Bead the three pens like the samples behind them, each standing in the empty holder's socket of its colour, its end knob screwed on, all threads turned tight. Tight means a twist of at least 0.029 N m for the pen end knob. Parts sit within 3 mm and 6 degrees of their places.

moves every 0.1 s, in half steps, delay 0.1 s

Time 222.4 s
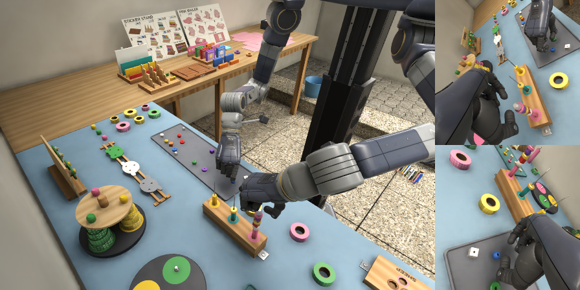C538 R513651401500600497488497401011t517528606i518566608m507543574r490540566l478539559e542622497 L524618342498600501583503444010t517471606i518435608m507457573r490460564l479461559e620570343

L534478492500464500500r500500502l500500501e557496496
L534480494500462500500m500500501r500500502e555492496
L536484493500462500500e556490498
L538486493500464500500e553490502
L542492491502466499500e554492505
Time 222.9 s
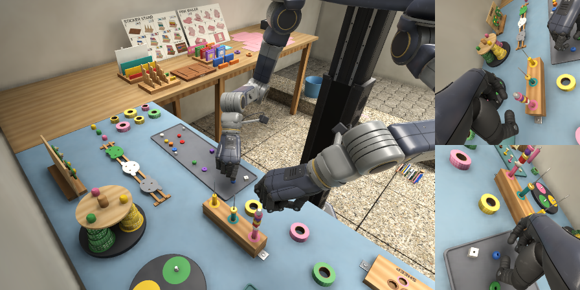C538 R513651401500600497488497401011t517528606i518566608m507543574r490540566l478539559e542622497 L534613339497600500597503476010t517471606i518435608m507457574r490460566l478461560e636568342

L561498485500476500500e566500511
L583508480500488500500e576510520
L593522478e578522530
L597536477e574526536
L595542478
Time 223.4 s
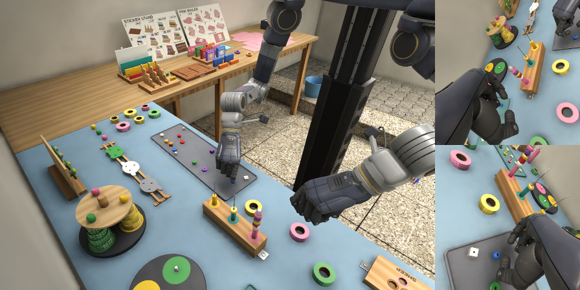C538 R513651401500600497488497401011t517528606i518566608m507543574r490540566l478539559e542622497 L556618333497600500599503488010t517471606i518435608m507457574r490460566l478461560e657571349

L589542480
L570532486
L546520491
L523510497
L506504500
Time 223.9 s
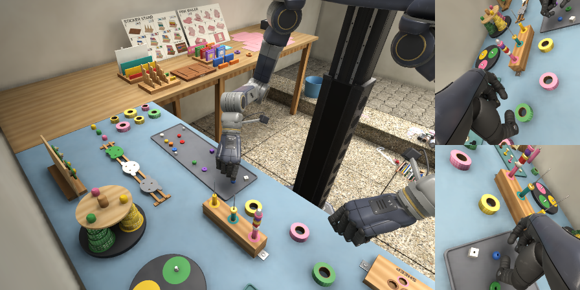C538 R513651401500600497488497401011t517528606i518566608m507543574r490540566l478539559e542622497 L573626329497600501599503488010t517471606i518435608m507457574r490460566l478461560e668577358

hold
hold
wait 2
L499496503
L497496503
hold
